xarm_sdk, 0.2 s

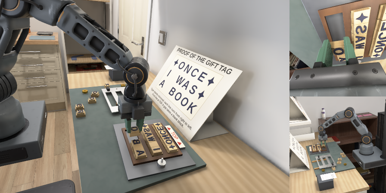R 477 -220 76, 1 0 -100, 100 -9 1, 27. Base. Camera 303 -653 421, 38 81 -45, 92 -39 8
arm.set_servo_cartesian([476.8, -220.3, 75.5, 179.6, 0.0, 84.7])
arm.set_gripper_position(244)
base.move(0.0, 0.0, 0.0)

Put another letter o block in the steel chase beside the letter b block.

arm.set_servo_cartesian([478.3, -220.4, 67.5, 180.0, 0.3, 85.2])
arm.set_gripper_position(162)
base.move(0.2, 0.1, 0.0)
